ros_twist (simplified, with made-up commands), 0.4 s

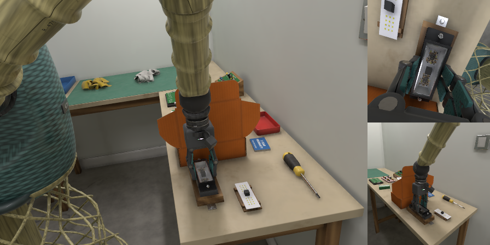R 561 -103 59, 0 1 -100, -100 3 0, 47. Camera 456 -809 549, 9 90 -42, 98 -15 -12

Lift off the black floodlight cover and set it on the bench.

twist: {linear: {x: 0.001, y: 0.001, z: 0.018}, angular: {x: 0.00, y: 0.00, z: 0.00}}
gripper: {position: 0.042}
